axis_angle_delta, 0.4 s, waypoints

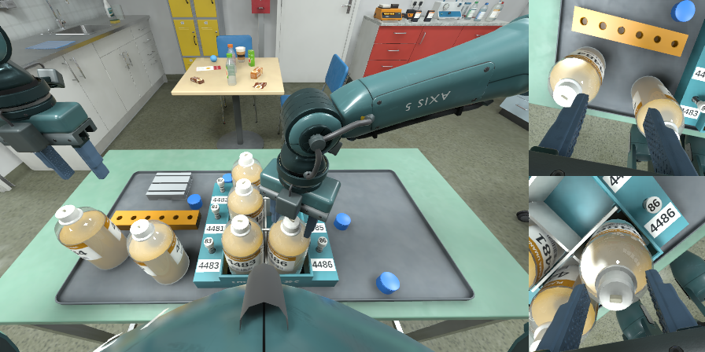R 320 -52 199, 0 0 -100, -49 -87 0, 54. L 380 327 274, 0 0 -100, 1 -100 0, 54. Base. Head 0 45. Camera 111 0 531, 71 0 -71, 0 -100 0

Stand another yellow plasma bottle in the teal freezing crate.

right position: 0.1 -0.3 3.2
left position: -2.1 -3.1 0.6
base: 0.0 0.0 0.0
